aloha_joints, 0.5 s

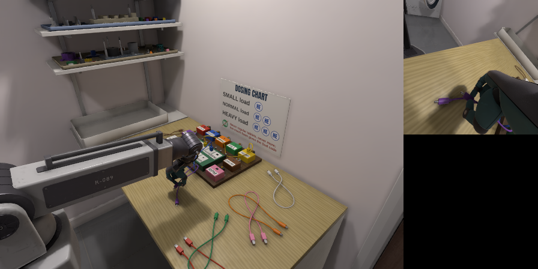R joints 4 81 41 24 -87 -107, 538 33 52, 5 -20 -98, -19 96 -21, 0, tips 18 38 104, 19 58 103, 7 32 70, -8 29 64, -17 31 56. Torso joints 702. Base. Camera 123 -552 693, 60 63 -49, 71 -70 -3
[0.062, 1.415, 0.041, 0.426, -1.526, -1.876, 0.00, 0.018, 0.038, 0.104, 0.019, 0.058, 0.103, 0.007, 0.032, 0.070, -0.008, 0.029, 0.064, -0.017, 0.031, 0.056, 0.702, 0.000, 0.000, 0.000]

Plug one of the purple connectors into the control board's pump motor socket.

[-0.105, 1.440, 0.011, 0.318, -1.179, -1.582, 0.00, 0.023, 0.069, 0.072, 0.026, 0.032, 0.078, 0.007, 0.033, 0.069, -0.008, 0.029, 0.062, -0.016, 0.030, 0.056, 0.702, 0.000, 0.000, 0.000]
